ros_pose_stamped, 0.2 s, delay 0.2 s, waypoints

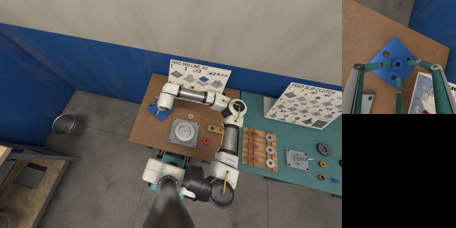R 443 210 78, 26 26 -93, 96 -19 22, 56, tips 0 -34 200, 30 17 200, -30 18 199. Base. Camera 86 13 954, 34 11 -93, 30 -95 0
pose: {position: {x: 0.4435, y: 0.2102, z: 0.0778}, orientation: {x: -0.747, y: -0.637, z: -0.190, w: 0.015}}
gripper: {position: 0.0562}
thumb: {thumb_x: 0.0000, thumb_y: -0.0343, thumb_z: 0.1996}
index: {index_x: 0.0298, index_y: 0.0172, index_z: 0.1998}
middle: {middle_x: -0.0300, middle_y: 0.0176, middle_z: 0.1993}
base: {forward: 0.0000, left: 0.0000, turn_left: 0.000}

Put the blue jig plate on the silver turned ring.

pose: {position: {x: 0.4509, y: 0.2186, z: 0.0455}, orientation: {x: -0.759, y: -0.651, z: -0.018, w: 0.001}}
gripper: {position: 0.0567}
thumb: {thumb_x: 0.0000, thumb_y: -0.0345, thumb_z: 0.1996}
index: {index_x: 0.0301, index_y: 0.0175, index_z: 0.1999}
middle: {middle_x: -0.0303, middle_y: 0.0178, middle_z: 0.1993}
base: {forward: 0.0003, left: -0.0004, turn_left: -0.001}
